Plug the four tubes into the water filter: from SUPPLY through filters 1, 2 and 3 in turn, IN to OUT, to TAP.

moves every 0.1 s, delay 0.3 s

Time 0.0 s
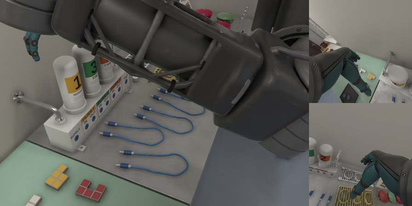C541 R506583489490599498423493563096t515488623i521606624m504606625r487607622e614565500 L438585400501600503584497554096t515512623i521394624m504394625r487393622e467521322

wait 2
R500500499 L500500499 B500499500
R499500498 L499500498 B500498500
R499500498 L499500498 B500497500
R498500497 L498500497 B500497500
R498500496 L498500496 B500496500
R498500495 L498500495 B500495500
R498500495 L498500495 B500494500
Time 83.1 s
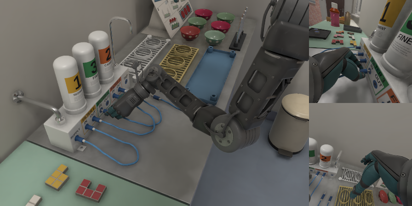C541 R506583488490599498423493563096t515488623i521606624m504606625r487607622e567567551 L457673433434571526537500593003t515466625i517442626m506455563r490457555e551633371

L495500504t504474489i504526488
Lt505470487i506528486
L497499503t505468485i506531484
L496499503t505467484i507532483
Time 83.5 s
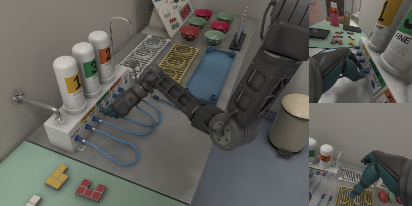C541 R506583488490599498423493563096t515488623i521606624m504606625r487607622e567567551 L456673433434571526537500593002t515466624i516442626m506455562r490457555e550632373

L495499504
L494499505
L492498507
L491497508
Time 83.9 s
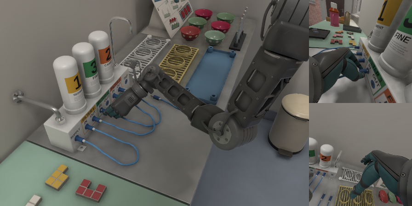C541 R506584488490599498423493563096t515488623i521606624m504606625r487607622e567567551 L456673434434571526536500593002t515465624i516442626m506455562r490457555e550632373

L490497509
L490497509
L493498509t505469485i507534482
L497499504e496499499
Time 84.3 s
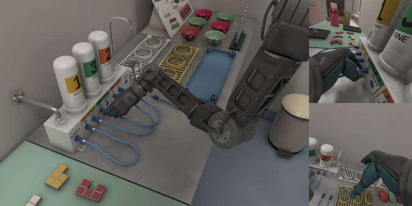C541 R507584487490599498423493563096t515488623i521606624m504606625r487607622e567567551 L455673434435571525536500593001t514464624i516440626m506455562r490457555e549632375

L499500501
L500501499
L501501498
L501501498
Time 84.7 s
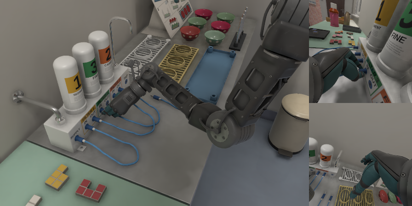C541 R506584488490599498423493563096t515488623i521606624m504606625r487607622e567568551 L454673434434571525536500593001t514464623i515440626m506455562r490457555e549632375

Lt504471487i506531485
Lt502479492i504523490m500499499
Lt501484494i503518493
Lt501486495i502515494
Lt500495499i500505499m500501501
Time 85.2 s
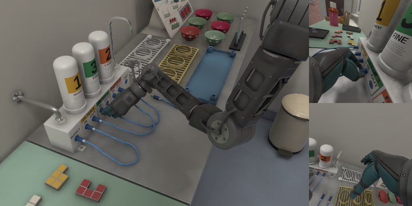C541 R506583488490599498423493563096t515488623i521606624m504606625r487607622e567567551 L455673434434570526537500593001t515464624i516441626m506455562r490457555e549632373

Lt500500499i500499500m500501501
Lt500502500i499496500
L500500500t500504500i499495500
Lt500505500i499494499m500501505r500502504
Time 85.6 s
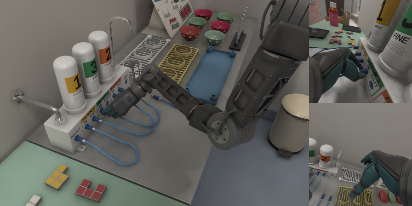C541 R506583488490599498423493563096t515488623i521606624m504606625r487607622e567568551 L455673434434570526537500593004t515467624i516440626m506455562r490457555e549632373

Li499497500m500501504r500503506
Lt500502500m500501508r500503507
L500499500r500501506
L504492499r500500505
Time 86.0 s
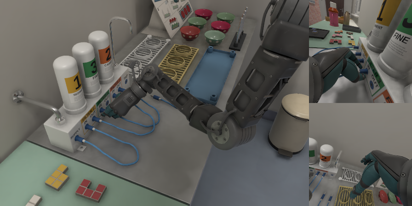C541 R506583488490599498423493563096t515488623i521606624m504606625r487607622e567568551 L455673434434571526537500593010t515471624i515435625m506456565r490458557e549632373

L511485499t500499500m500499503
L523482503499501500500m500500502
L534483509499503500500m500500502
L541490515500503500500m500500502e516503495
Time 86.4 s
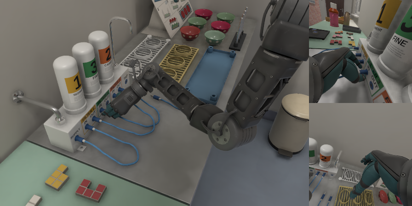C541 R506583488490599498423493563096t515488623i521606624m504606625r487607622e567568551 L456670434434570526537500593012t515472624i515434626m507457571r490460565e550632373

L543496519500503500500
L544499522500504500500
L545501523500504500500
L545502522500503500500e518503506
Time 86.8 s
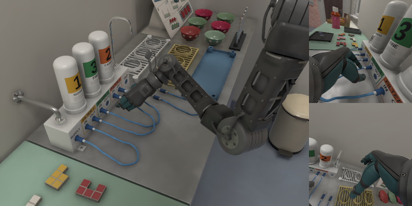C541 R506583488490599498423493563096t515488623i521606624m504606625r487607622e567567551 L471665438435571528540500592011t515471624i515434626m507457574r490460566e556633370

L543502522500503500500e516503506
L541504522500503500500e516502507
L540506520500503500500
L535507517500503500500
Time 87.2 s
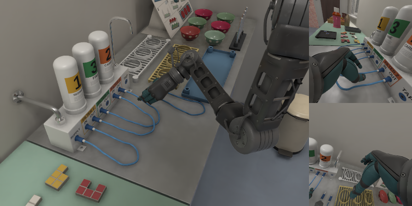C541 R506583488490599498423493563096t515488623i521606624m504606625r487607622e567567551 L491665448437571532545500589011t515471624i515434626m507457574r490460566e564635372

L528507513500503500500
L519505510
L513504506
L506503503
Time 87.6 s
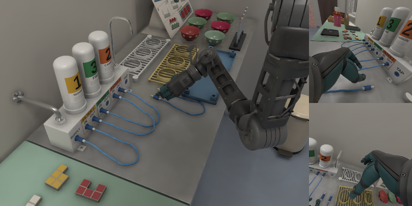C541 R506583488490599498423493563096t515488623i521606624m504606625r487607622e567567551 L507667456438571535549500587011t515471624i515434626m507457574r490460566e571636375

L501502501
hold
hold
hold
